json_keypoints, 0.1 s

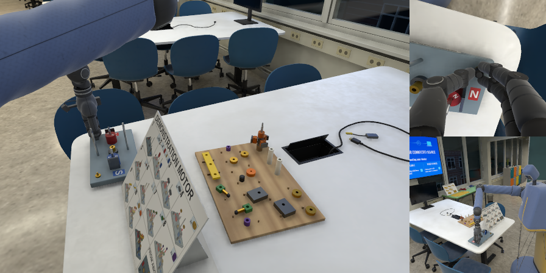R 686 140 50, 3 4 -100, 50 86 5, 3, tips 0 -16 176, 15 10 178, -15 11 178. Base. Camera 123 -710 650, 71 43 -56, 51 -86 -1
{"arm": {"points": [683.1, 135.4, 169.9, 680.4, 129.8, 49.5, 692.3, 150.0, 50.6], "thumb": [0.0, -15.8, 176.4], "index": [15.2, 9.9, 178.0], "middle": [-15.2, 10.5, 178.2]}, "base": [0.0, 0.0, 0.000]}

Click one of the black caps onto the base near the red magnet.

{"arm": {"points": [682.9, 136.2, 172.5, 679.7, 129.5, 52.0, 692.8, 152.1, 53.2], "thumb": [0.0, -17.8, 175.4], "index": [15.2, 11.9, 177.0], "middle": [-15.2, 12.5, 177.2]}, "base": [0.0, -0.1, 0.000]}
